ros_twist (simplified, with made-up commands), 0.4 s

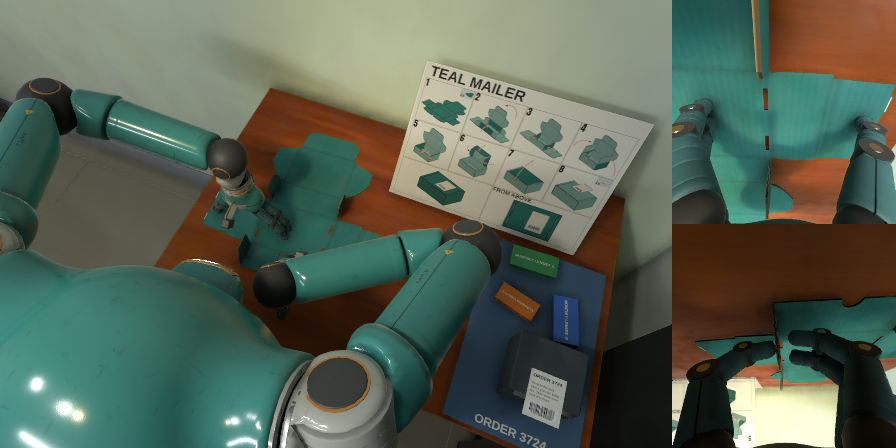R 325 -70 783, 49 1 -87, -2 100 1, 12, tips 0 -17 130, 12 12 130, -12 13 131. L 397 99 760, 0 -1 -100, 0 100 -1, 126, tips 0 86 139, 12 -82 142, -12 -82 142. Base. Camera 22 -250 1644, 43 17 -89, 34 -94 -1

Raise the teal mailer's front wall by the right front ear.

right_twist: {linear: {x: 0.003, y: -0.013, z: -0.010}, angular: {x: -0.03, y: -0.04, z: -0.01}}
right_gripper: {position: 0.000}
right_thumb: {thumb_x: 0.000, thumb_y: 0.011, thumb_z: 0.001}
right_index: {index_x: 0.000, index_y: -0.016, index_z: 0.000}
right_middle: {middle_x: 0.000, middle_y: -0.014, middle_z: 0.000}
left_twist: {linear: {x: 0.000, y: 0.000, z: 0.000}, angular: {x: 0.00, y: 0.00, z: 0.00}}
left_gripper: {position: 0.126}
left_thumb: {thumb_x: 0.000, thumb_y: 0.000, thumb_z: 0.000}
left_index: {index_x: 0.000, index_y: 0.000, index_z: 0.000}
left_middle: {middle_x: 0.000, middle_y: 0.000, middle_z: 0.000}
cmd_vel: {linear: {x: 0.000, y: 0.000}, angular: {z: 0.000}}
